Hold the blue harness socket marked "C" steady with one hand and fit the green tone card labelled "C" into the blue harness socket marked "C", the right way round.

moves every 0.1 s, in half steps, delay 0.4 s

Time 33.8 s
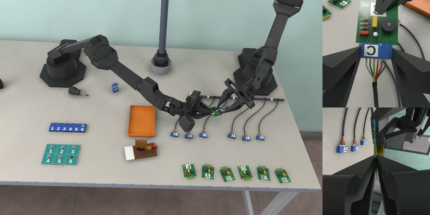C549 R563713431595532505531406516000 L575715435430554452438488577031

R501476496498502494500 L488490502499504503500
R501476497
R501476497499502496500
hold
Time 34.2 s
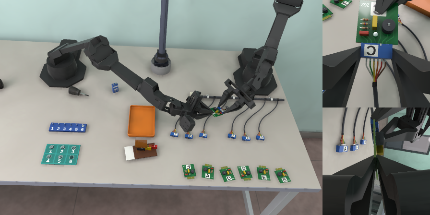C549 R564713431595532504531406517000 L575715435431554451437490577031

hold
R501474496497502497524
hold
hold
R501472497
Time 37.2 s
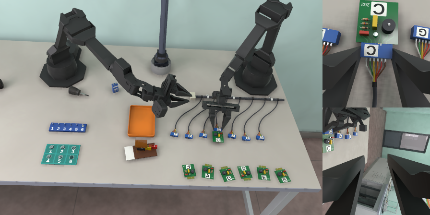C549 R538692429595531504530406517024 L577740430498583444400496498031

L502510506502498499517
hold
hold
hold
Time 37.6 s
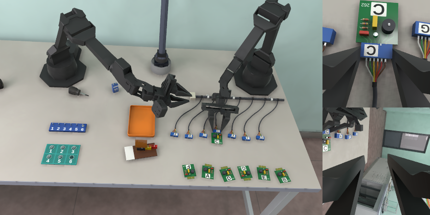C549 R538691429595531504530406517024 L576742430497582443400496500031

L510504503
L505482502501494502500
L501456504497494503500
L498426505495496504500
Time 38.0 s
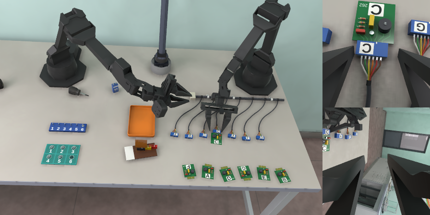C549 R538691429595531504530406517024 L575742430496582443400496501047

L490402508490498508500
L488386515488498508500
L487378522484498510500
L489380527484498508500
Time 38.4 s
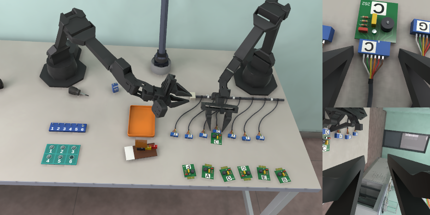C549 R538691429595531504530406517024 L576741431498583444400497499048

L492388531486498507500
L496410525487498507500
L497432516
L498454507
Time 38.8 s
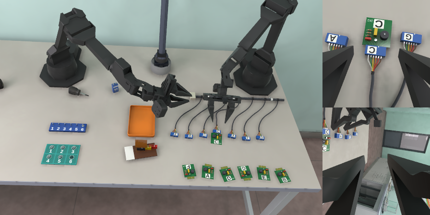C549 R538691429595531504530406517024 L576730433497581441400496499048

L496468501
hold
hold
hold
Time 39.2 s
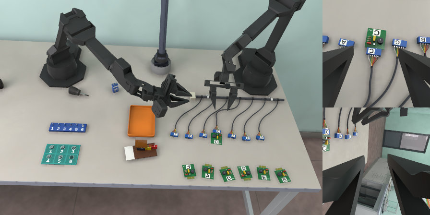C549 R538691429595531504530406517024 L576715438497577436400495498048

hold
hold
hold
hold
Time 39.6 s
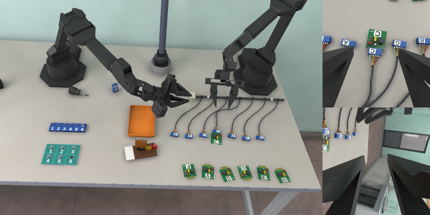C549 R538691429595531504530406517024 L576714439497577436400495498048

hold
hold
hold
hold
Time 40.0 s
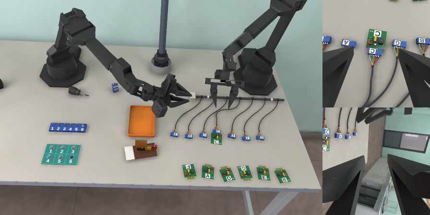C549 R538691429595531504530406517024 L576714439497577436400495498048

hold
hold
hold
hold
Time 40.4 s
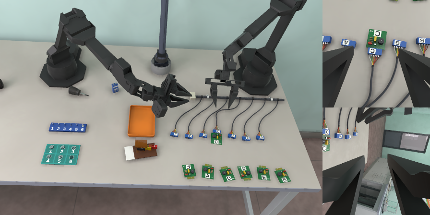C549 R538691429595531504530406517024 L576714439497577436400495498048

done
